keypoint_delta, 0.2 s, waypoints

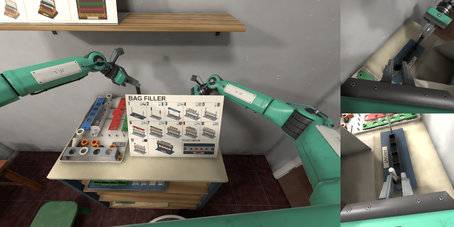R 79 532 589, -71 70 4, 5 -1 100, 19. L -171 397 596, 62 70 35, 48 0 -88, 18. Base. Camera 628, 0 72 69, 100 0 0

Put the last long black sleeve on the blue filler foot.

R499500501503502519501502481 L501509499489502518506502486 B500499500
